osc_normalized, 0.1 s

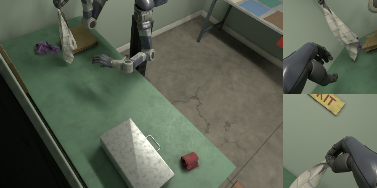R 517 -97 1282, 65 18 -74, 71 20 67, 0, tips 15 49 120, 20 56 125, 3 56 124, -13 53 122, -28 54 110. L 449 206 1001, 34 -58 -74, -37 64 -67, 40, tips 15 -20 124, 21 -74 125, 4 -75 125, -13 -75 121, -27 -77 109. Base. Camera 937 1108 2041, -43 -40 -80, -77 63 10

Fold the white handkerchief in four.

[0.000, 0.000, 0.000, 0.000, 0.000, 0.000, 1.00, 0.000, 0.000, 0.000, 0.000, 0.000, 0.000, 0.000, 0.000, 0.000, 0.000, 0.000, 0.000, 0.000, 0.000, 0.000, 0.000, 0.000, 0.000, 0.000, 0.000, 0.000, 0.18, 0.000, 0.000, 0.000, 0.000, 0.000, 0.000, 0.000, 0.000, 0.000, 0.000, 0.000, 0.000, 0.000, 0.000, 0.000, 0.000, 0.000, 0.000]
